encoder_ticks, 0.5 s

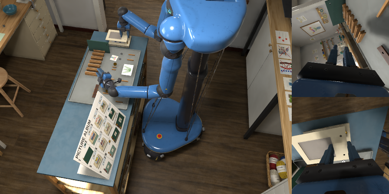R joints 28 2 104 0 -107 -113, 403 -389 77, 0 0 -100, -100 9 0, 43. L joints -2 -4 89 81 -52 -27, 530 26 136, 58 -80 -18, 30 41 -86, 22. Torso joints 802. Base. Camera 155 1089 1510, 3 -54 -84, -100 -6 1
2370,2074,3235,2049,833,760,43,2023,1997,3066,2966,1460,1740,22,802,0,0,2048

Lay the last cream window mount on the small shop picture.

2385,2044,3245,2049,855,745,38,2023,1998,3065,2966,1460,1740,22,802,0,0,2048
